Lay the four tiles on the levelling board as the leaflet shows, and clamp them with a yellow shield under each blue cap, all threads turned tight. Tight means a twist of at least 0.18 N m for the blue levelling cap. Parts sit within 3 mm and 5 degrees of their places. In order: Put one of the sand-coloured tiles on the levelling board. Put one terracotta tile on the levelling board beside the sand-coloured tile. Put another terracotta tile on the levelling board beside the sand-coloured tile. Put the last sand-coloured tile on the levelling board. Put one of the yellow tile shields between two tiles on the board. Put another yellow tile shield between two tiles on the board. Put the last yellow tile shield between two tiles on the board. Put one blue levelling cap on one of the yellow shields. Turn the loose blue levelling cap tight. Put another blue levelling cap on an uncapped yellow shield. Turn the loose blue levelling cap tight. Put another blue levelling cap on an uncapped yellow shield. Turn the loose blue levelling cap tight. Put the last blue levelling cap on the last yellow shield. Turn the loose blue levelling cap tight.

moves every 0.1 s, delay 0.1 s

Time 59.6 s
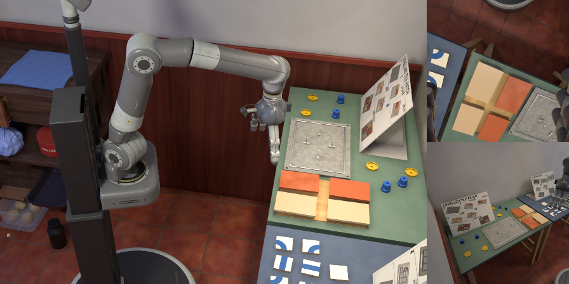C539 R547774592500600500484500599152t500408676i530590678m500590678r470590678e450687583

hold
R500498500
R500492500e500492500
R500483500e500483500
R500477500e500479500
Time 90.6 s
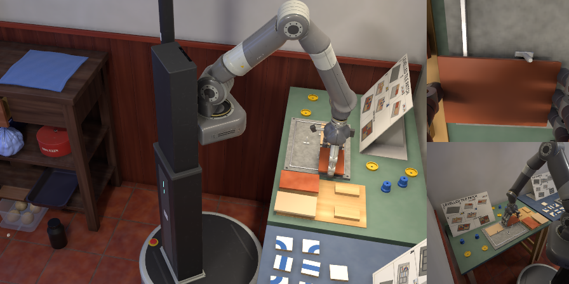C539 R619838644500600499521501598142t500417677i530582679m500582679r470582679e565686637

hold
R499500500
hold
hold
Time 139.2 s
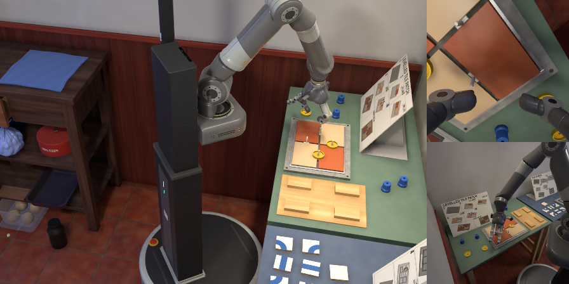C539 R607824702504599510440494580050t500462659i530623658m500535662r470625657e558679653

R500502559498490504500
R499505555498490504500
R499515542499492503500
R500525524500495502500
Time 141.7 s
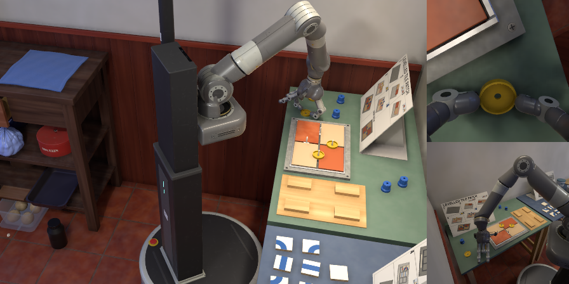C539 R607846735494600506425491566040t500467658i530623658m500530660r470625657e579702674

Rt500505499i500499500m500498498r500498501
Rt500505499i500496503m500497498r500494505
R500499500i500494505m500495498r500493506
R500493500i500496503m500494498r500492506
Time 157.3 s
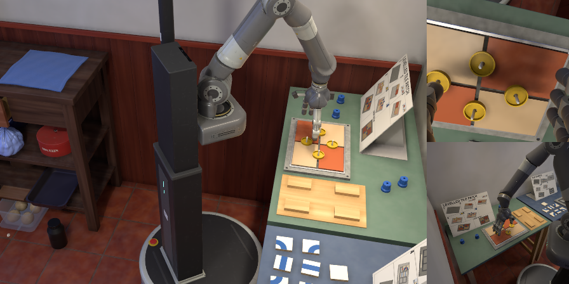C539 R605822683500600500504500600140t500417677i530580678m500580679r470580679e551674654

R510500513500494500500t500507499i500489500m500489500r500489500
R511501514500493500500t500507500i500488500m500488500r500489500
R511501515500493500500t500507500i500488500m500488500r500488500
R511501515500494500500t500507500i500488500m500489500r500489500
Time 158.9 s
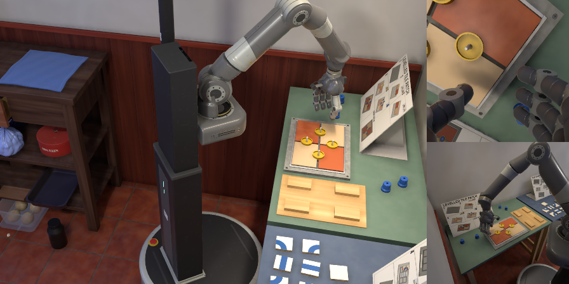C539 R624823709500600499466501594053t500457676i530532678m500533678r470533678e567687663

R512501514501494500500t500503499i500498500m500497500r500497500
R511501514500494500500t500505500i500499500m500499500r500499500
R511500515500493500500t500505500
R511500514500494500500t500505500i500501500m500501500
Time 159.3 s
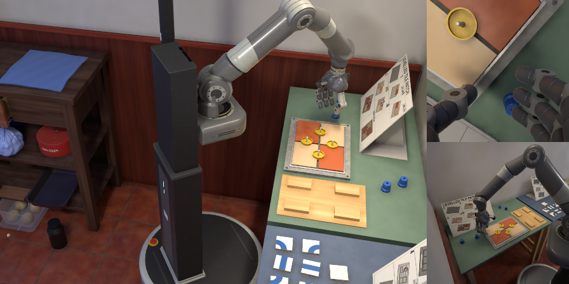C539 R629824716500600500456500590046t500462676i530531678m500531678r470531678e572691665

R511501514500494499500t500502500i500499500m500500499r500499500
R511501515500493499500t500502500i500501500m500501500r500501500
R511501515500493500500
R511502514500494500500r500501500
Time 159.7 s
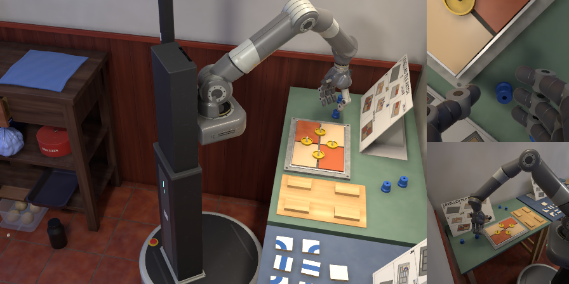C539 R634824722500600500447500585043t500465676i530531678m500531678r470531678e575696668

R511504514500494500500t500501500
R510505513500494500500
R508508510500496500500
R505511507501497499500
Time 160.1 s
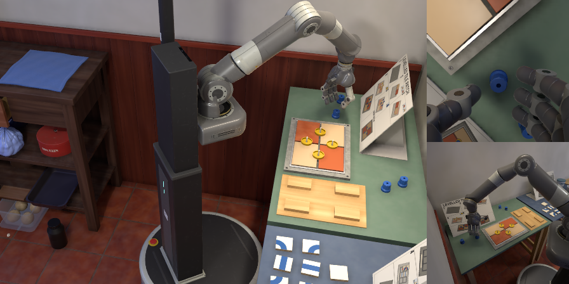C539 R639826728500600499440500580043t500466676i530532678m500532678r470532678e579701672

R502512503
R501509501
R500505500
hold
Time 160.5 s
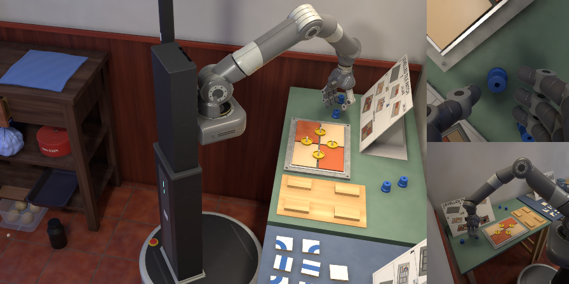C539 R640831730500600500438500579043t500466676i530532678m500532678r470532678e581705673

hold
hold
hold
R500505500
R500511499
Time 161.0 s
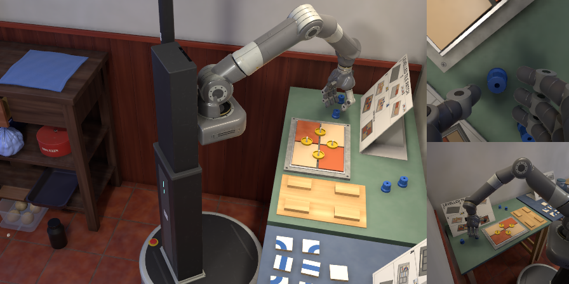C539 R640831730500600500438500579043t500466676i530532678m500532678r470532678e581705673

R500516499
R500518500499500500500
R500515500
R501510500500499500500
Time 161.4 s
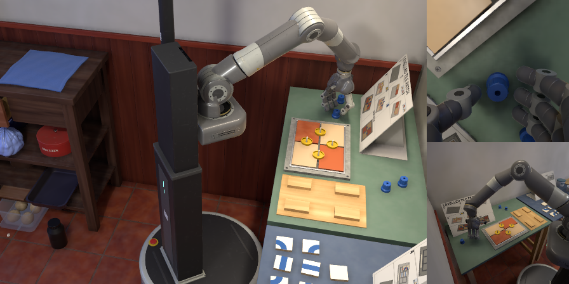C539 R640837729500600500438500579043t500466676i530532678m500532678r470532678e583709675

R500505499
hold
hold
hold
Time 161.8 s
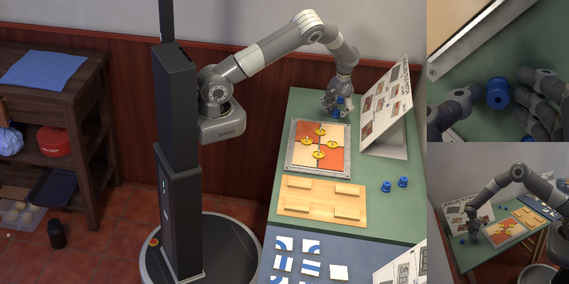C539 R640840729500600500438500578043t500466676i530532678m500532678r470532678e584710675

Rt500504500i500496500m500496500r500495500
Rt500512500i500488500m500488500r500488500
Rt500503500i500499500m500499500r500499500
Rt500511497i500494499m500494499r500495499
Rt500505500i500495500m500495500r500495500
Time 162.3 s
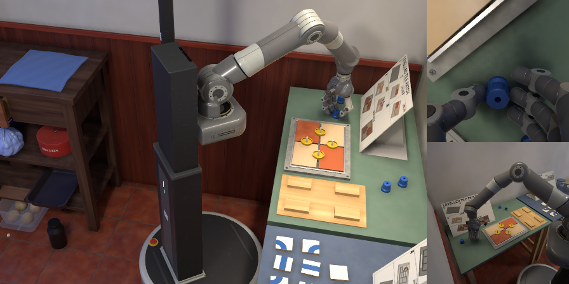C539 R640840729500600500438500578029t500473676i530525678m500525678r470525678e584710675

Rt500509498i500494499m500494499r500493499
Rt500516494i500491497m500489497r500490497
Rt500524490i500489496m500485495r500489496
R500499500t500519492i500492497r500492497
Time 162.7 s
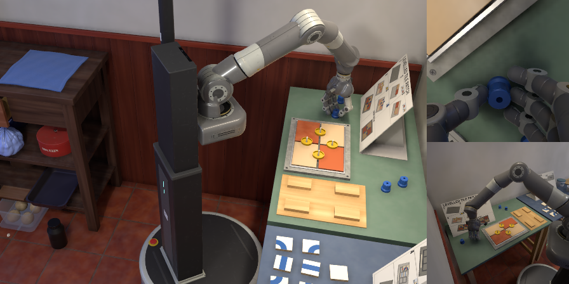C539 R640840729500600500438500578025t500477675i530520677m500526679r470519677e584710675

R500493500i500495499m500480494r500495499
R500486500t500512496
R500475500t500509497i500500501m500481495r500500501
R498467497500497500500t500507498i500501501m500482495r500501501
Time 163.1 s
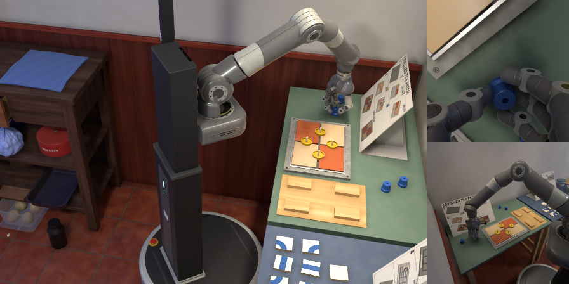C539 R640837729500600500438500578024t500483673i530511674m500529680r470511675e583708674

R489467484500485500500t500506498i500503501m500483495r500503501
R480472470500472501500t500504499i500503501m500485496r500503501
R474484458500463501500t500503499i500504501m500486496r500504501
R470495452500457501500t500502499i500503501e485479457
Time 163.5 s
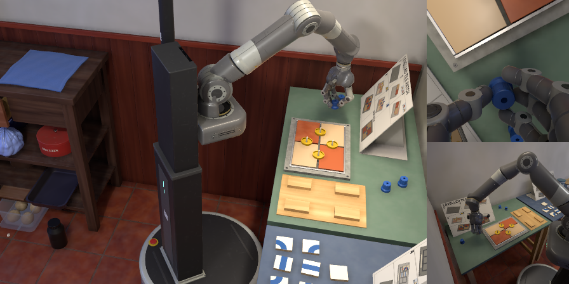C539 R635823722500600500422500562025t500481674i530514675m500529680r470513676e577697666

R469500452500455501500t500503499e485483457
R471500454500457501500m500486496e483485462
R474502461500463501500t500507498m500486496e485488469
R479504469500471501500i500499500r500499500e489493475
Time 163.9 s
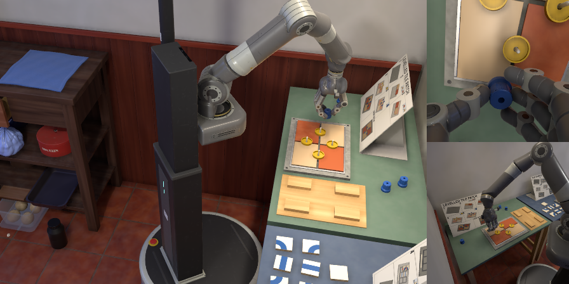C539 R622822702500600500400500500025t500478675i530516676m500526679r470515676e569688648

R488508481499482501500t500508497e497499485
R495511491499492500500
R498508498500497500500
hold
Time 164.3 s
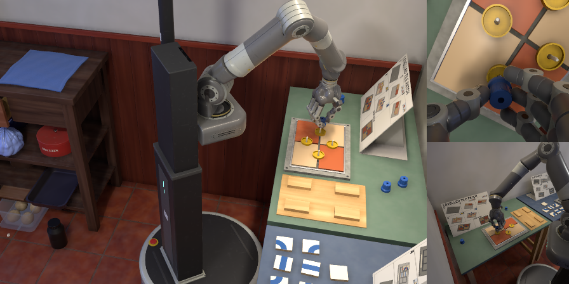C539 R616825692500600500405500470025t500478675i530515676m500526679r470515676e567687641

hold
Rt500507498i500501500r500501500
R501501500
R501503500
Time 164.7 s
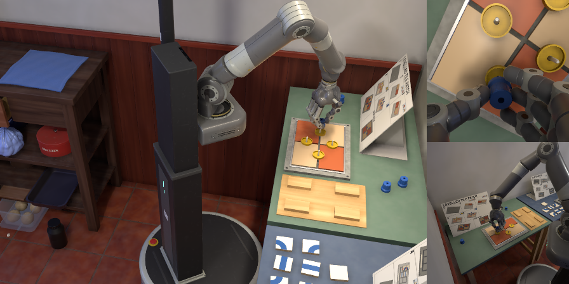C539 R616826692500600500405500469025t500478675i530515676m500526679r470515676e567687641

R501506500
R500509500
R500511500
R500510500
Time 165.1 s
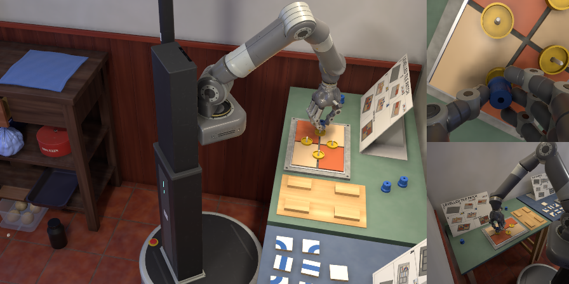C539 R616828692500600500405500469025t500478675i530516676m500526679r470515676e569689641

R500507500
R500503500
hold
hold
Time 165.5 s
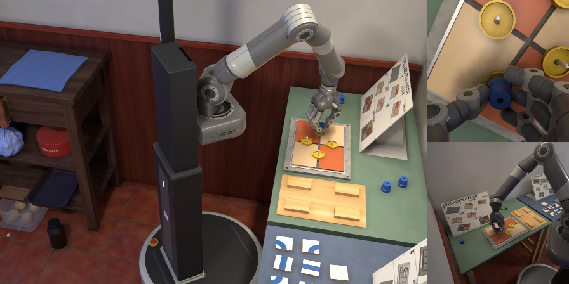C539 R616831692500600500405500469025t500478676i530516676m500526679r470515676e570690642

R500501500500522500500
R500501499500544500500
R500501499500551500500
R500501499500552500500
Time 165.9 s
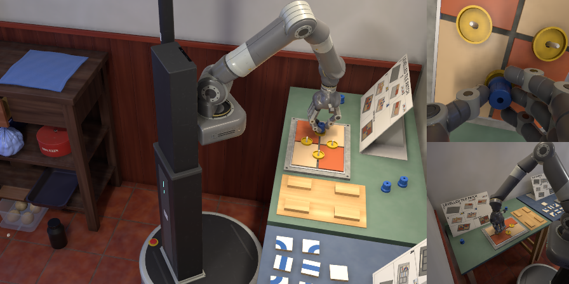C539 R616831692500600500401500511025t500478676i530516676m500526679r470515676e569689645

R499501500500552500500
R499501500500552500500
R500501500500552500500
R500501500500551500500
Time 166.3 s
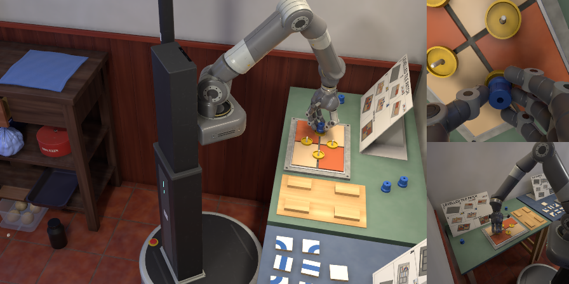C539 R616831691500600500439499579025t500478676i530516676m500526679r470515676e567686651

R500501501500551499500
R500501501500552499500
R500501501500551500500
R501501501500551500500
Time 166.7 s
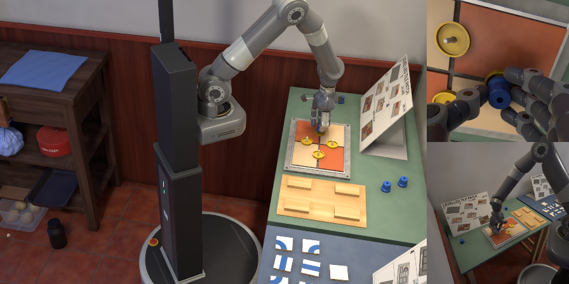C539 R615831691501600501513499599025t500478676i530516676m500525679r470515676e564684659

R501501501500551500500
R501501501500552500500
R501501501500552500500
R501501501500551499500
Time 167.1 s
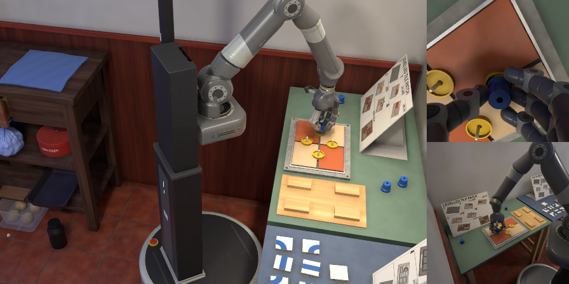C539 R615832692500600500580500561025t500477676i530516676m500525679r470515676e562683667

R502501500500551499500
R502501500500552500500
R502501500500552500500
R502501500500552500500
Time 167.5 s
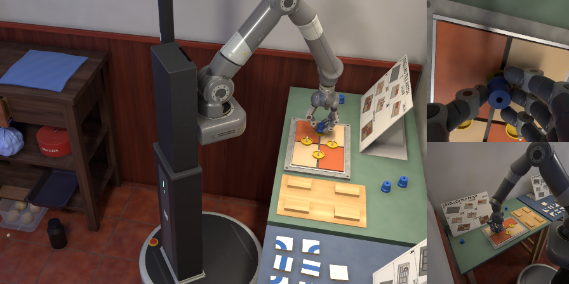C539 R615832692501600500599499486025t500477676i530516676m500525679r470515676e559683676

R502501500500551500500
R502501500500551500500
R501501499500552499500
R501501499500552499500
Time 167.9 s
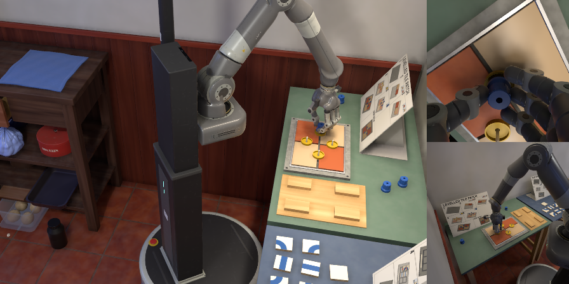C539 R616832693500600500560500420025t500477676i530516676m500525678r470515676e557684684

R501501499500551500500
R501501499500551500500
R501501499500551500500
R501501499500551500500
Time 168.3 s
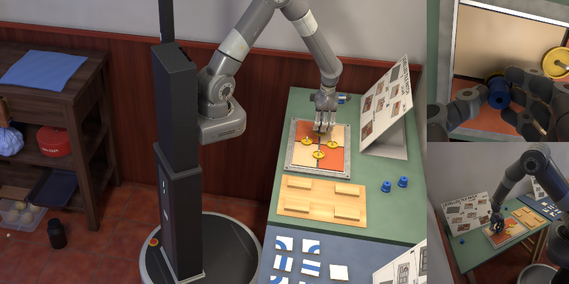C539 R616832692500600500485500401025t500477676i530516676m500525679r470515676e554686693

R501501499500551500500
R500501499500551500500e494509520
R500501499500551500500
R500501499500551500500
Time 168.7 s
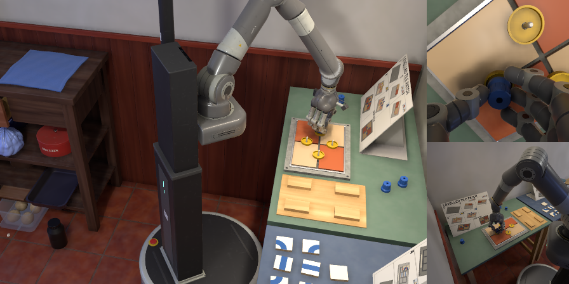C539 R616832692500600500419500441025t500477676i530516676m500525679r470515676e551689702

R500501500500551500500
R500501500500547500500
R500501500500529500500
hold
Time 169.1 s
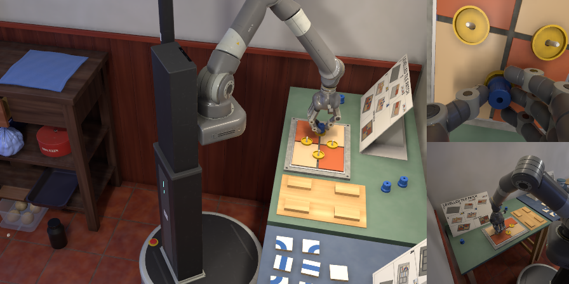C539 R616832692500600500400500510025t500477676i530516676m500525679r470515676e548695712

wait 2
Rt500504499m500494498
Rt500501500m500499500
Rt500498500i500502500m500501500r500502500
Rt500497500i500503500m500502500r500503500
Rt500496500i500505500m500503500r500505500
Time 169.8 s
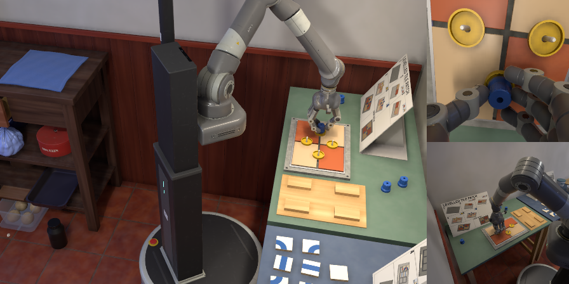C539 R616832692500600500401500513027t500476676i530516676m500527679r470516676e547696713

Rt500494500i500508501m500505500r500509501
Ri500508501m500504499r500509501
Ri500507501m500500499r500507501
Ri500504501r500504501
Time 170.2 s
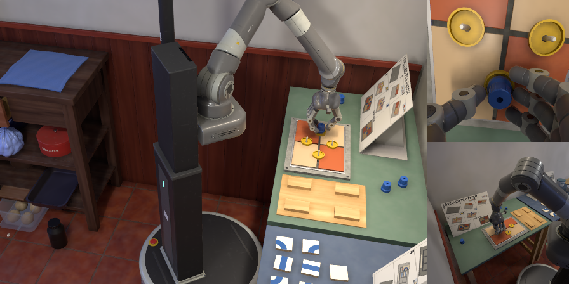C539 R616832692500600500401500513037t500471676i530524677m500531679r470524677e547696713

Rm500498500r500503501
R500500500500488500500i500501501
R500500500500468500500i500501500
R500499500500454500500
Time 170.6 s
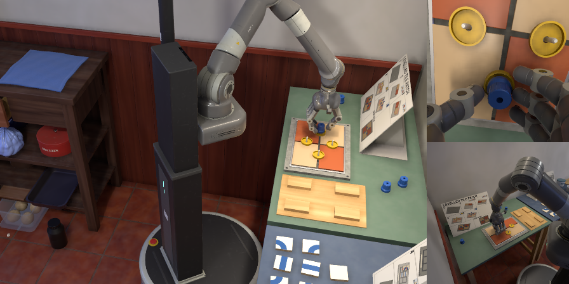C539 R616832692500600500400500505037t500469676i530528678m500529678r470528678e548695712

R500499500500449500500e508485475
R499500500500449500500
R499500500500449500500
R499499499500449500500
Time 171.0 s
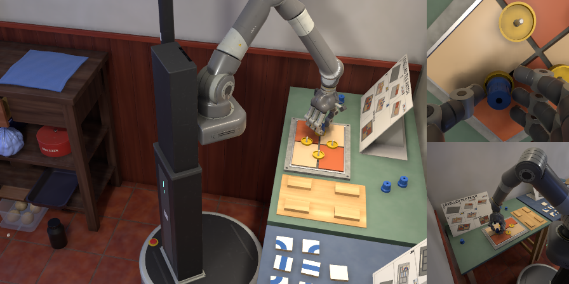C539 R616832692500600500423500436036t500469676i530528678m500529678r470528678e551689702

R500499499500450500500
R500500499500450500500
R501500500500449500500
R500499500500449500500
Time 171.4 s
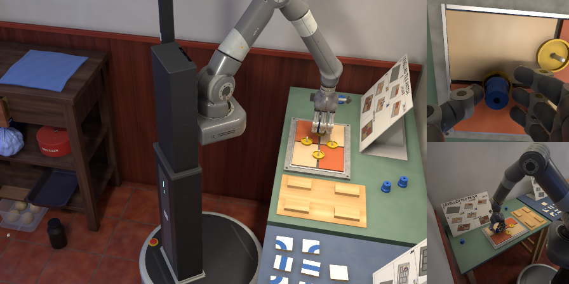C539 R616832692500600500492500400036t500469676i530528678m500529678r470528678e554686693

R500499500500450500500
R500500500500450500500
R500500500500449500500
R500500500500449500500
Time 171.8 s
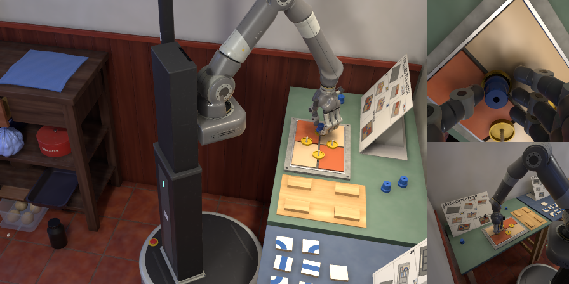C539 R616832692501600499565499424036t500469676i530528678m500529678r470528678e557684685

R501500500500450500500
R501500501500450500500
R500500501500449500500
R499500500500449501500
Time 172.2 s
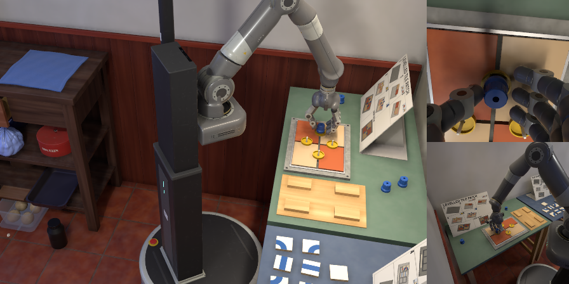C539 R616832692501600500600499493036t500469676i530528678m500529678r470528678e560683676

R500500500500450501500
R500500500500450500500
R500500500500449500500
R499500500500449500500
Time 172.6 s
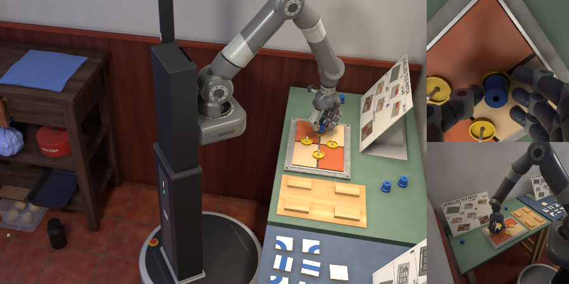C539 R616832692501600500575499566036t500469676i530528678m500529678r470528678e562683668

R500500500500450500500
R499500500500450500500
R499500500500449500500
R500500500500449500500
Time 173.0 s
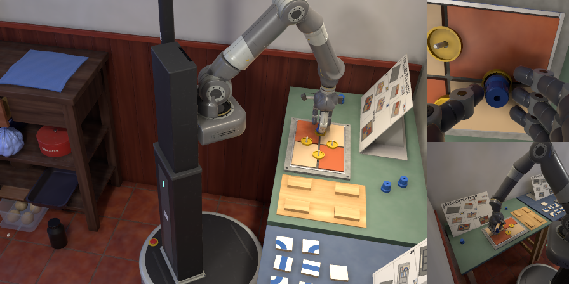C539 R616832692500600501505499600036t500469676i530528678m500529678r470528678e565684660

R500500500500450500500
R500500500500450500500
R499500499500449500500
R499500499499449500500
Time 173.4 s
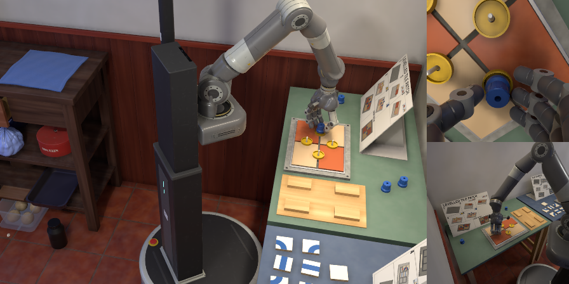C539 R616832692500600501433499574036t500469676i530528678m500529678r470528678e567686653

R500500500500450500500
R500500500500450500500
R500500499500449500500
R500500499500461500500
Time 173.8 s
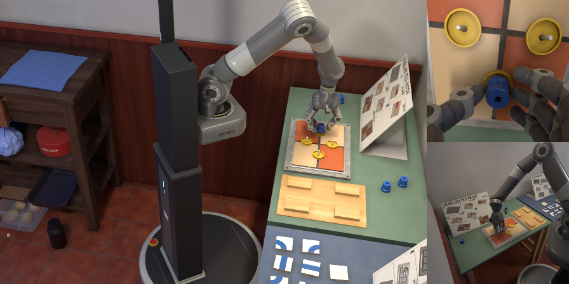C539 R616832692500600500400500505036t500469676i530528678m500529678r470528678e570689645

R500500500500482500500
hold
hold
hold
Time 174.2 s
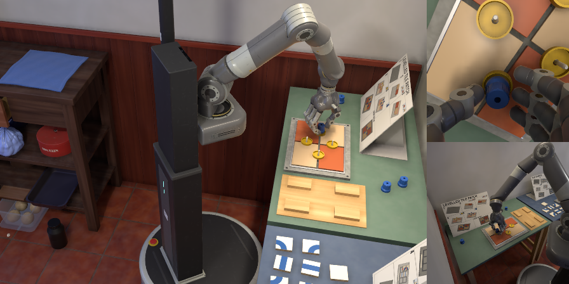C539 R616832692500600500405500469036t500469676i530528678m500529678r470528678e571690642

Rt500505500i500496500m500495500r500495500
hold
Rt500505500i500496500m500495500r500495500
Rt500505500i500496500m500495500r500495500
R500500500t500500499i500496500m500495500r500495500
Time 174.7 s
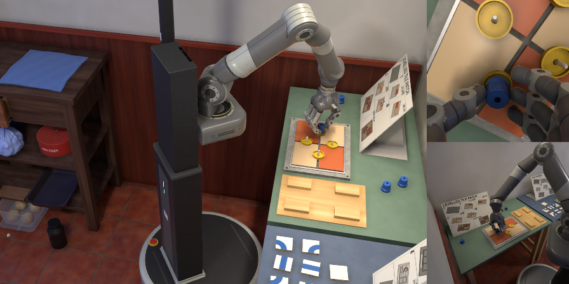C539 R616832692500600500405500469029t500473676i530525678m500525678r470524678e570690642

Ri500496501m500500499
Rt500506498i500499500m500497499r500499499
Rt500517495i500495498m500492497r500495498
Rt500525491i500491496m500487496r500491496
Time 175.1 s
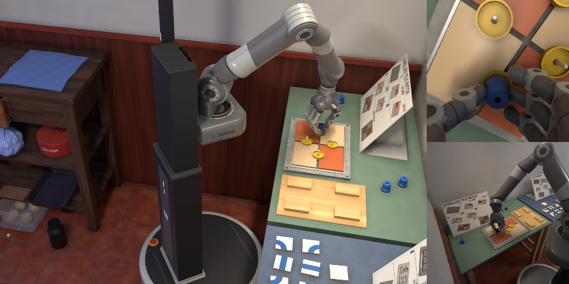C539 R616832692500600500405500469027t500474676i530521678m500524678r470519678e571690642

Rt500524490i500491496m500485495r500490496
R498500500500512500500t500522491m500484495r500493498
R498500499500532500500t500518493i500498500r500498500
R498500499500546500500t500516494i500501501m500484496r500501501
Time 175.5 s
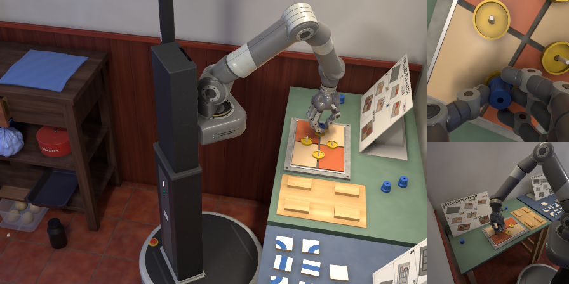C539 R616832692500600500401500483024t500479675i530512674m500525678r470510674e571690643

R498500500500551500500t500514495i500502501m500487496r500503501
R498500500500552500500t500512496i500503501m500488497r500503501
R498500501500551500500t500510496i500503501r500503501
R499500501499551500500t500509497i500503501m500487496r500503501
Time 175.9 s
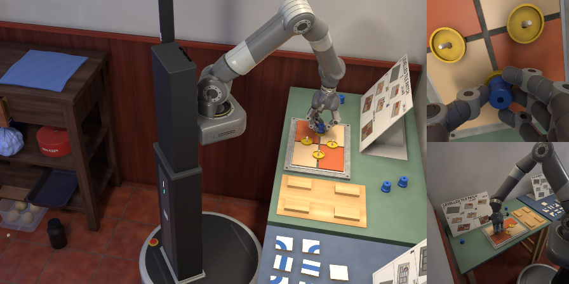C539 R616832692500600500417500556024t500478675i530514675m500526679r470512675e569688649

R499500501499552499500m500487497
R499500501500551499500t500509497
R499500501500551500500m500488497
R500500501500551500500e496497514
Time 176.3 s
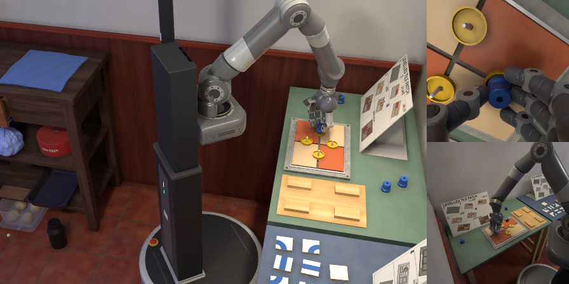C539 R616832691500600500482500598024t500478676i530516676m500525679r470514676e566685657

R500500501500551500500
R500500501500550500500
R500500501499550499500
R501500501499550499500t500508497i500501500
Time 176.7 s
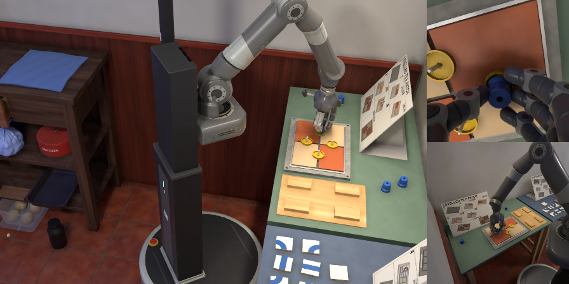C539 R615832692500600500557500582024t500478676i530516676m500525679r470515676e564684664

R501500501500551500500
R501500501500551500500
R501500501500550500500t500510497
R501500500500550500500
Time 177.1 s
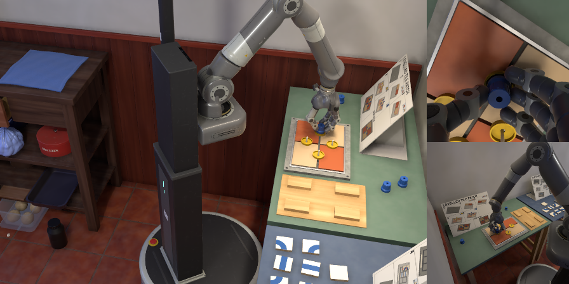C539 R615833692499600500598501518024t500477676i530517676m500525679r470515676e561683672

R501500500500551500500t500511496i500499500m500488496
R502500500499551499500
R502500500499550499500
R501500500500550500500
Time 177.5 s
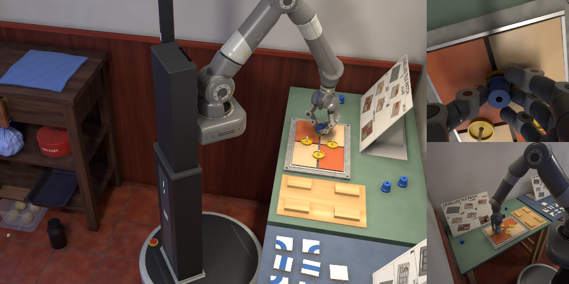C539 R615833692500600500582500443024t500477676i530516676m500524679r470515676e559684680

R502500499500551500500
R502500499499551500500
R501500499499550500500
R501500499500550499500
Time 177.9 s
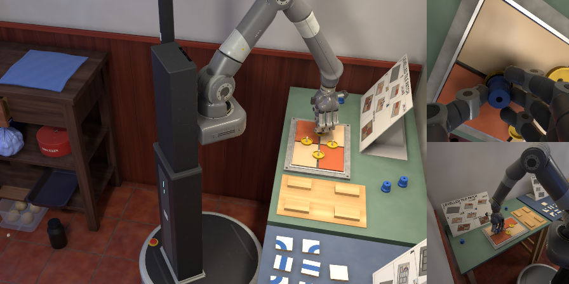C539 R616833693499600500518500402024t500477676i530516676m500525679r470515676e556685689

R501500499500550499500
R501500499500550500500
R501500499500551500500
R500500498499550500500e493509520
